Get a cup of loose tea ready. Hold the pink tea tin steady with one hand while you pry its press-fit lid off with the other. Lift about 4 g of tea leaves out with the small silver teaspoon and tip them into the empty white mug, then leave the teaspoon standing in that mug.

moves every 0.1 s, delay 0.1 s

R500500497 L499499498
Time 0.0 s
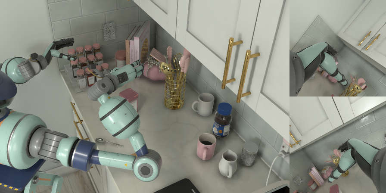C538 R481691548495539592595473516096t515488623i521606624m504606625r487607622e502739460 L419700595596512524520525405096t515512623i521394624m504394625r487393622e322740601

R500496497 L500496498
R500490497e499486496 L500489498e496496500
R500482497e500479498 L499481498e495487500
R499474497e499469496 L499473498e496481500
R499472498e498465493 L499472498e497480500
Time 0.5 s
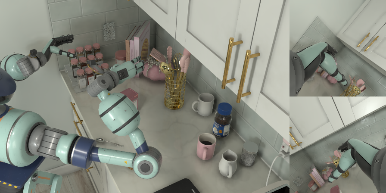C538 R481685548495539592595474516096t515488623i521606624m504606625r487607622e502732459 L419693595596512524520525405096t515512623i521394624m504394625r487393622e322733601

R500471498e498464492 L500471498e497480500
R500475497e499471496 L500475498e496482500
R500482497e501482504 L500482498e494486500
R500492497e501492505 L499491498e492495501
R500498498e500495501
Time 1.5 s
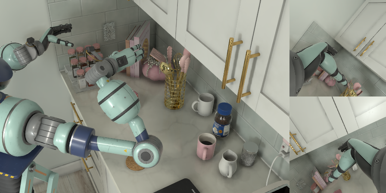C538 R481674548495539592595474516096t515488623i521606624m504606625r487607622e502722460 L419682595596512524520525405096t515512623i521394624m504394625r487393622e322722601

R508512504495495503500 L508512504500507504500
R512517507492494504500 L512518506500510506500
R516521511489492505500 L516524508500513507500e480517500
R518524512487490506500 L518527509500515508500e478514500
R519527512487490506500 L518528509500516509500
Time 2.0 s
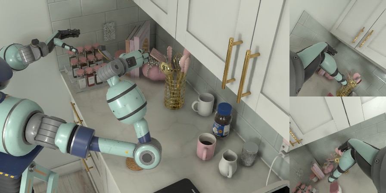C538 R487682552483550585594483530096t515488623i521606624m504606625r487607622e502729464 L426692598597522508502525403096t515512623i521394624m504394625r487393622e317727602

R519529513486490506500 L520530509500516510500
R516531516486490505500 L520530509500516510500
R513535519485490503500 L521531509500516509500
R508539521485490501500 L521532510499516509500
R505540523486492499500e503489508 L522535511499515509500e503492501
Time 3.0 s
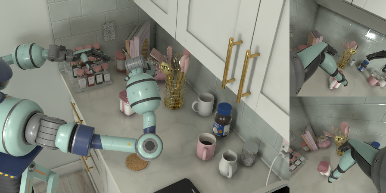C538 R492723579465584541581505558096t515488623i521606624m504606625r487607622e503732477 L450733609574551456442513419096t515512623i521394624m504394625r487393622e317725602

R484538531491496490500 L523545509499508506500
R484538530492496490500 L522545508499507505500
R484538530492496490500 L522545508499506505500
R484538531492496491500 L521546508499505505500
R484538531492496491500 L521545508499505504500
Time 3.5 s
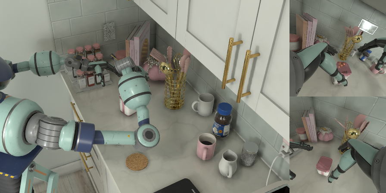C538 R485744595478595524577502564096t515488623i521606624m504606625r487607622e498741498 L462758615562556445431505427096t515512623i521394624m504394625r487393622e335735597

R486533527493497491500 L517541507499505504500e551520474
R488528522494497492500 L514534504499505503500e550505474
R491520515495498495500 L509522501500503502500
R494512509497499497500 L504513499501502502500
R496505504 L500505497
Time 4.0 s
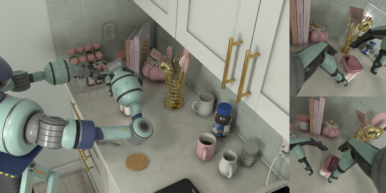C538 R480758606488598513574501567096t515488623i521606624m504606625r487607622e493745509 L469774618555557439426500433096t515512623i521394624m504394625r487393622e350740589

hold
hold
hold
hold
hold
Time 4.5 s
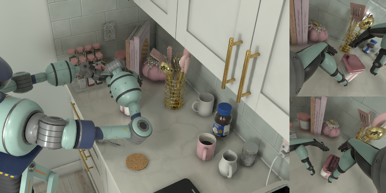C538 R479759607489599512574500567096t515488623i521606624m504606625r487607622e492745511 L469775618554558439425500433096t515512623i521394624m504394625r487393622e353740587

R500498498
R500498497 L495495494
R499498497
hold
hold
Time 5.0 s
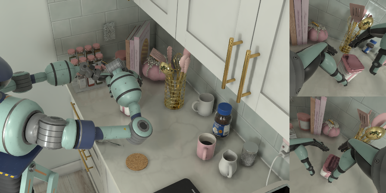C538 R479758606489599512574500567096t515488623i521606624m504606625r487607622e492745510 L469774618554558439425500433096t515512623i521394624m504394625r487393622e353740588

hold
L498500494
L500502491e516498490
L503506486e518498490
L506507483
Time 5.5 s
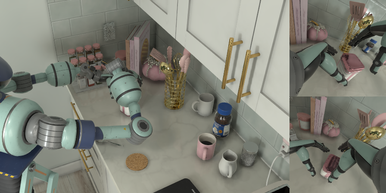C538 R479758606489599512574500567096t515488623i521606624m504606625r487607622e492745510 L470776616554558439425500433096t515512623i521394624m504394625r487393622e353740587

L507510482500500500500
L507511481t500499501i500502501m500502500r500502500
R500502499 L507511481t500495501i500505501m500505500r500505500
R500507499 L506510482501501500500t500492501i500508501m500508500r500508500
R500512499 L503507485t500490501i500509500m500510500r500510500
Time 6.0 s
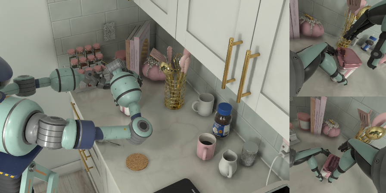C538 R480759606489599512574500567096t515488623i521606624m504606625r487607622e492745510 L476783609554557438425500434096t515509624i521398625m504397625r488397622e358743583

R500515499 L501503487t500490500i500510500m500511500r500511500
R500518500500501500500 L498500491t500489500i500510500m500511500r500511500
R500517500t500502501i500499501m500498500r500498500 Lt500489500i500510500m500511500r500511500
R499514499t500505501i500495501m500495500r500495500 Lt500489500m500503500r500506500
R499509499t500508501i500492501m500492500r500492500 Lt501473498i500514500m500506499
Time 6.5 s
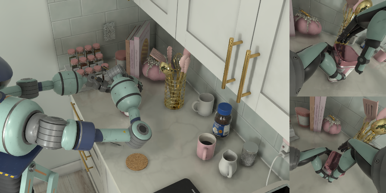C538 R480768607489599512575500567096t515489623i521604625m504605625r487605622e492749509 L478785607553558438424500435070t515497624i521412625m504412625r488413622e362744579

R499505499t500510501i500491501m500490500r500490500 Lt502457493i499522499m500510499r500505500
Rt500510500i500490500m500489500r500489500 Lt503454491i499524498m500512499r500506500
Rt500510500i500490500m500489500r500490500 Lt503454490i499527497m500514498
Rt500509501i500495501m500498500r500496500 Lt502455490
Rt501526500i500488501m500495500r500497500
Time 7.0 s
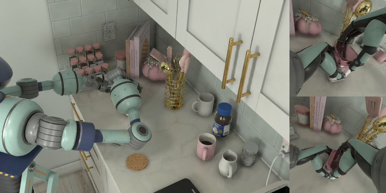C538 R480770607489599512575500566078t515500624i521593625m504593625r487592622e491750508 L478785607553558438424500435067t516494625i521412626m504412625r487413622e362744580

R499498498t502543495i499479500m500491499r500495500 Lt502456490i500526497
Rt503545494i499476500m500488500r500494500 Lt502458491i500525497m501513498
Rt503545493i499474499m500486499r500493500 L494496494t501460492i500524498m501512499
Lt501464494i499522498m500511499r501505500
Rt502545492r501493500 Lt500467495i499520499m500510499
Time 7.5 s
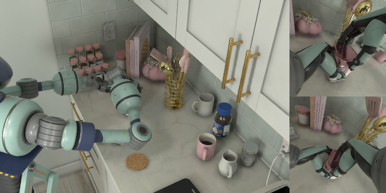C538 R480770607489599512574500567075t515502625i521592626m504593625r487592621e492750508 L478785607553558438424500435067t516494625i521412626m504411625r487413622e362744580

Lt500469496i499519499r501504500
Lt500470496i500518499m500509499
R500496499 Lt500471496
R500494499 Lt500467495i500520499m500511499
R500491499 L494497495t500463494i499523498r500505500
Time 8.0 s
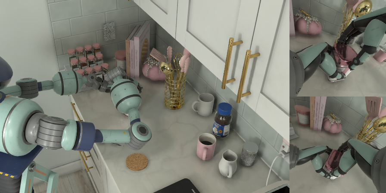C538 R480769607489599512575501567075t515503625i521592626m504593625r487592621e492750508 L478785606553557438424500435068t516494624i521411626m504411625r488412622e362744580

R500488499 Lt500462493m501512498
R500485498
R499488498 Li500523498
R499488498
R499488499
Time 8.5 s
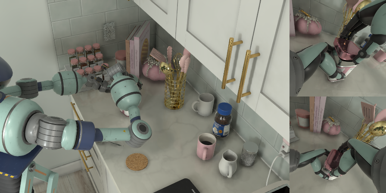C538 R480764607489599512575500567075t516503625i521593626m504593625r487591621e492748509 L478785606553558438424500435067t515494624i521412626m504411625r487412622e362744580

R500488499 Lt501463494i499522498
R500490499e497495511
R499492498e497496510
R499493498e497497509
hold
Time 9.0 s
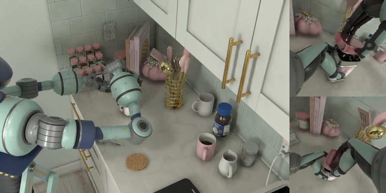C538 R480759607489599512575500567075t516503625i521593626m504593625r487591621e492745511 L478785606553558438424500435067t515494625i521412626m504412625r487412622e362744580

hold
hold
R500499498t500545492r500494500
hold
R501499497 L494496496500498500500
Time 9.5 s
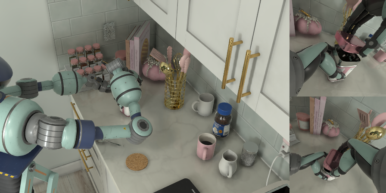C538 R480759607489599512575500567075t515503625i520593626m504593625r487591621e492745511 L478785606553558438424500435067t515494625i521412625m504412625r487412622e362744580

R504498493 L494495496500497500500
R509498486 L493494496501495500500
R515496478 L492494495501493500500
R521496469 L491494495501492500500
R526498462500501500500 L491494494500492500500
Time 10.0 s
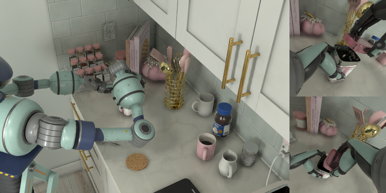C538 R485758601489599512575500567075t515503625i520593626m504593625r487591621e495744505 L477785607558558443430500429067t515494625i521412625m504412625r487412622e356744584

R529505460 L492494494500491500500
R528515461 L492495493500492499500
R522524468 L495495487500494499500
R514528478 L498497482499495500500t501464494i500521498m500511499e514470499
R509530484e500503487 L495498484499495500500e518461494
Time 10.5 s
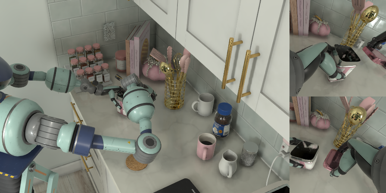C538 R498766583489599512575500566075t515503625i520593626m504593625r487591621e501740478 L475785605566557451440500420067t515494625i521412625m504412625r487412622e353727590

R508533486 L490500492499495501500e516468492
R509538485e497506501 L490500493500495501500e514481491
R507540486 L492500493500496501500t500480499i500512500m500506500r500503500e511493493
R506536488 L494500493t500498500i500501500m500501500r500501500e503504498
R504524491 L497497494500499500500t500501500i500499500m500499500r500499500e497513504
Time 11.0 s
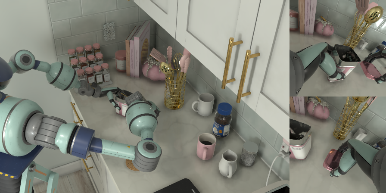C538 R502784577489599512575500566075t515503625i520593626m504593625r487591621e501738470 L473785606569558456446500416068t515495625i521412625m504411626r487412622e361711585

R501519495 L497500493e496517505
R501513497 Lt500499500i500499500m500499500r500498500e495516505
R500511498 Lt501500500i500499500m500499500r500498500
R500510498 Lt500503500i500495500m500496500r500495500
R500508498 Lt500508500i500492500m500492500r500492500
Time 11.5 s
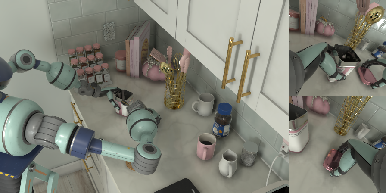C538 R503793576490599512575500566075t515503625i520593626m504593625r487591621e500739468 L473785606569558457447500415073t515497624i521410625m504409625r487410622e362710584

R499505498t500525499i500485501m500492500r500496500 Lt500510500i500492501m500490500r500490500
R499504498500500501500t500503500i500499500m500499500r500499500 Lt500510499i500490499m500489500r500490500
Rt500499500i500501500m500501500r500501500 Lt500508499i500492499m500491500r500490500
R500504498r500501500
Rt500501500i500501500m500502501r500502500
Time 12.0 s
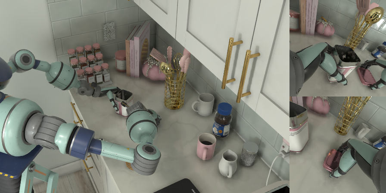C538 R503794576490599513575499566079t515499624i520594626m504593624r487591621e500740468 L472785606569558457447500415096t515511623i521396625m504395626r487395622e362710584

Rt500501500i500501500m500503501r500502500
Rt500498500i500504500m500507501r500505500
Rt500493500i500505500m500512501r500509500
Rt500489499i500507500m500515501r501509500
Rt500492499i500507499m500517500r501508500
Rt500497499i500504499m500513499
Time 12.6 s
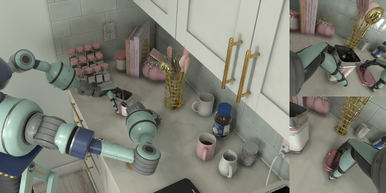C538 R503794576490599514575498566093t515492624i521600626m504599625r487600621e500740468 L472785606569558457447500415096t515512623i521394624m504394626r487393622e362710584

Rm500509499
Rt500501500
Rm500501500
Rm500499500
Rm499497501
Rm499496501 L497497493
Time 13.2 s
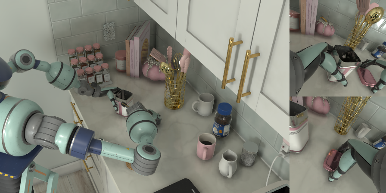C538 R503794576490599513575498566096t515490623i521601626m505612624r488604622e500740468 L472785606569558457447500415096t515512623i521394624m504394626r487393622e362710584

Rm499494501 L494494495
R499500498m499493501 L489490499e481513515
R499496498m499492502 L483484503e472512521
R499488498m499492502 L477480507e465511524
R499479498m499494501 L476478507e464510522
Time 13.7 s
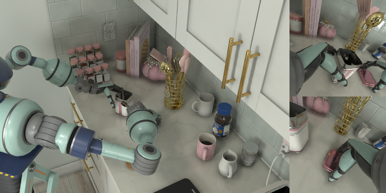C538 R503792576489599513575499566096t515490623i521601626m504604626r488604622e500739468 L466780610570558457448500415096t515512623i521394624m504394626r487393622e354706590

R500476498m500499500 L479481505e467514519
R500480498m501502499 L486485501500501499500e476516514
R501487497 L492491497e485518510
Le490520507
L500497493
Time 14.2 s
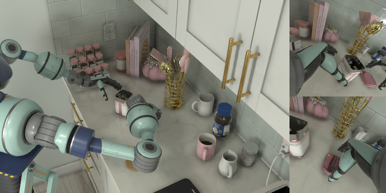C538 R503784575489599513575500566096t515490623i521601626m504604625r488604622e501737467 L459775614570557457447500415096t515512623i521394624m504394626r487393622e345703593

hold
hold
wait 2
L500499493
hold
L500499493
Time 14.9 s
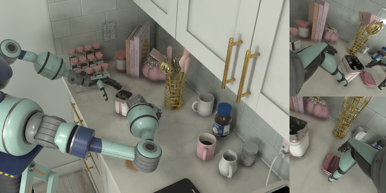C538 R503784575489599513575500566096t515490623i521602626m504604625r488604622e501736467 L459775614570557457447500415096t515512623i521394624m504394626r487393622e345704594

hold
hold
hold
hold
hold
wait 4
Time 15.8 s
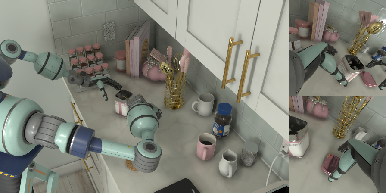C538 R503784576489599513575500566096t515490623i521602625m504604625r488604622e501736467 L459775614570557457447500415096t515512623i521394624m504394626r487393622e345704594

hold
hold
hold
hold
hold
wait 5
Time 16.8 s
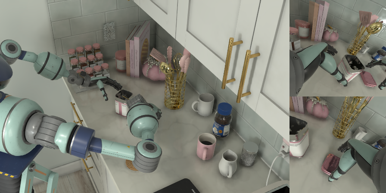C538 R503784576489599513575500566096t515490623i521602625m504604625r488604622e501736467 L459775614570557457447500415096t515512623i521394624m504394626r487393622e345704594

hold
hold
hold
hold
hold
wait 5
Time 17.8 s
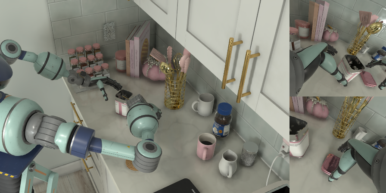C538 R503784576489599513575500566096t515490623i521602625m504604625r488604622e501736467 L459775614570557457447500415096t515512623i521394624m504394626r487393622e345704594

hold
hold
hold
hold
hold
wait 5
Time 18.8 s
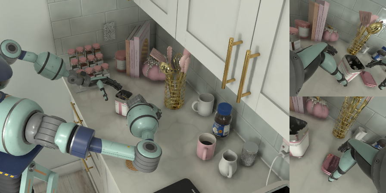C538 R503784576489599513575500566096t515490623i521602625m504604625r488604622e501736467 L459775614570557457447500415096t515512623i521394624m504394626r487393622e345704594

hold
hold
hold
hold
hold
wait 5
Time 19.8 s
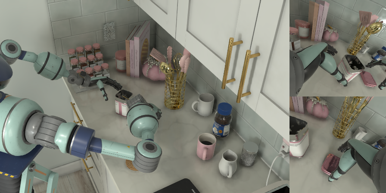C538 R503784576489599513575500566096t515490623i521602625m504604625r488604622e501736467 L459775614570557457447500415096t515512623i521394624m504394626r487393622e345704594

hold
hold
hold
hold
hold
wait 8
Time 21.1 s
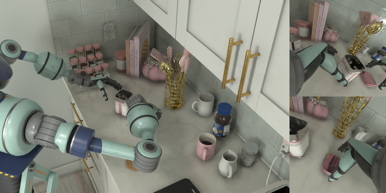C538 R503784576489599513575500566096t515490623i521602625m504604625r488604622e501736467 L459775614570557457447500415096t515512623i521394624m504394626r487393622e345704594

hold
hold
hold
hold
hold
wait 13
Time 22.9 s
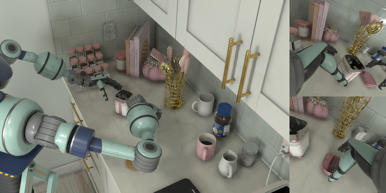C538 R503784576489599513575500566096t515490623i521602625m504604625r488604622e501736467 L459775614570557457447500415096t515512623i521394624m504394626r487393622e345704594

hold
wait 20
Li501500500r500511501
Li502500500m501500499r501545492
Lm502500499r502565464
Lm502500500r503551446
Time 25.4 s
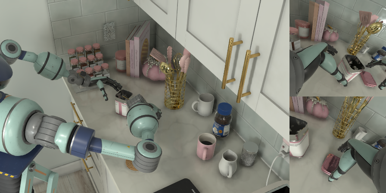C538 R503784576489599513575500566096t515490623i521602625m504604625r488604622e501736467 L459775614570557457447500415096t515512623i522394624m504394625r487410623e345704594

Lr502521454
Lr501502478
Lr500499493
Lr500500498
Ri501502499
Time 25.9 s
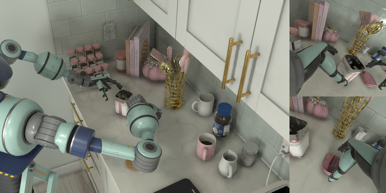C538 R503784576489599513575500566096t515490623i521602625m504604625r488604622e501736467 L459775614570557457447500415096t515512623i523394624m506394625r490460567e345704594

Rt500499500r500491501
Ri502503499m501501500r500459493
Rt500498500i502505499r501441471
Ri502505498m502502500r502449447
Rr502476453
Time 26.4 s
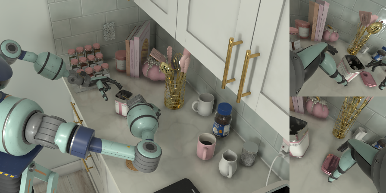C538 R503784576489599513575500566096t515488623i523604625m505605625r489553604e501736467 L459775614570557457447500415096t515512623i523394624m506394625r490460566e345704594

hold
hold
Rr500500498
Rt500508501i500492501m500496500 L499496492500501499500t500491502i500508502m500503500
Rt500511501i500489501m500493500 L499492491501502497500t500488502i500512502m500507500
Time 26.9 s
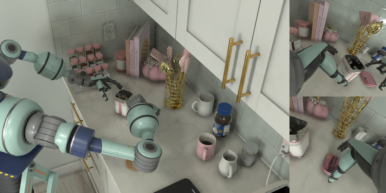C538 R503784576489599513575500566096t515488623i523606624m506606625r490540567e501736467 L459775614570557457447500415096t515512623i523394624m506394625r490460566e345704594

Rt500513501i500487501m500490500 L497485490502503495500t500486501i500514501m500510500
Rt500511500i500489500m500489500 L496476487503505491500t500488500i500512500m500511500
Rt500511500i500489500m500489500 L495472484504507489500t500490500i500510500m500511500
Rt500511500i500489500m500489500 L495474485504507490500t500490500i500510500m500511500
Rt500512500i500489500m500489500 L495477485503506492500t500489500i500510500m500511500
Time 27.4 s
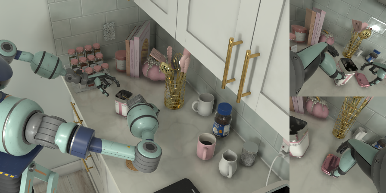C538 R503784575489599513575500566067t515507624i523586625m506591625r490540566e501736467 L458766611573550454441511420066t515493624i523414626m506409625r490460566e334709598

Rt500512500i500489500m500489500 L497478482502506492500t500489500i500511500m500511500
R500499498t500511500i500489500m500489500 L497478482503505492500t500490500i500511500m500511500e477570504
Rt500509500i500489500m500489500 L494477488504504491500t500491500i500511500m500511500e480579497
Rt500509500i500496500m500489500 L491475488504504490500t500491500i500506500m500511500
Rt500504500i500496500m500490500 L491471484505506489500t500497500i500505500
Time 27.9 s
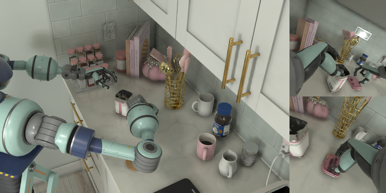C538 R503784576489599513575500566033t515523624i523569625m506573625r490540566e501736467 L457756610575543449437523426034t515478625i523431626m506426625r490460566e323733600

Rt500502500i500497500m500495500 L491471482505508490500t500497500m500505500
Ri501500500m499500500 L490469477506511489500m500501499
Rt501510498i500496499m500496499r500501498 L487470471506514490500t501490498i500506499m500504499r500500498
Rt500501500i500499500m500499500r500501500 L484474467506516492500t500498500i500501500m500502500r500501500
Rt500503500m500498500 L483479463507517494500t500496499i500502499m500502500r500500499
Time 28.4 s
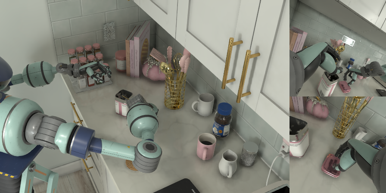C538 R503784576489599513575500566020t515530624i524565625m506565625r490540565e501736467 L451741599571535439430542442020t515470624i523437625m506434625r490460565e321753594

Rt501510497i499495499m500495498r500500498 L484484460508518496500t499503500i500497500r500500501e509510494
Rt500499500i500500501m500500501r500499500 L485492460509517500500t500502500
Rm500501501 L485500461511516503500
Rt499493502i501503501 L487508463513514506500
L489514465514512507500
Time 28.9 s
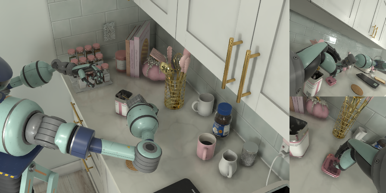C538 R503784575489599513575500566017t516532623i523564626m506564625r490540565e501736467 L443737581553543427419550470022t515471624i523435625m506435625r490460566e321754594

Rm500501500 L493519470515508508500
L497524474517505508500
L501525479519503508500
L503527482519500507500e508482505
L506526486519498505500e508484504
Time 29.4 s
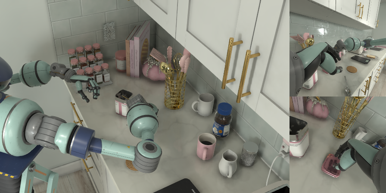C538 R503784576489599513575500566022t515528624i524565626m506565625r490540566e501736467 L440750566535571439409542497022t515472624i523434625m506435625r490460566e321745597

L508526489519496503500e509485503
L510525490519494502500e511487502
L511524491519493501500e513492500
L512522492518493499500
L513521493518492498500
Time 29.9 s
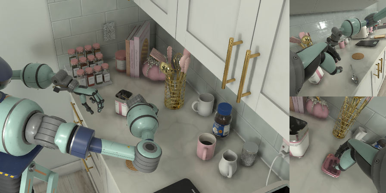C538 R503784576489599513575500566022t515528624i524565626m506566625r490540566e501737467 L445765563536588469407538501022t515472624i523434625m506435625r490460566e326739598

L512519492518491497500
L511518490517490495500
L510517485515489494500
L507518481514487493500
L502518476509487492500
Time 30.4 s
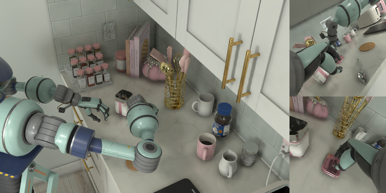C538 R503784576489599513575500566022t515528624i524565626m506566625r490540566e501736467 L451774561544590499410544498022t515472624i523434625m506435625r490460566e332752592

L497519471502488492500
L495516474498491493500
L495511482497494495500
L496505490
L498502495e498498502
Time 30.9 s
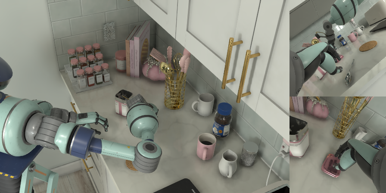C538 R503784575489599513575500566022t515528624i524565626m506566625r490540566e501737467 L450782550553584512418555482022t515472624i523434625m506435625r490460566e334775577

hold
hold
L499504499499500502500
L499508500499500504500
L500513501499500506500
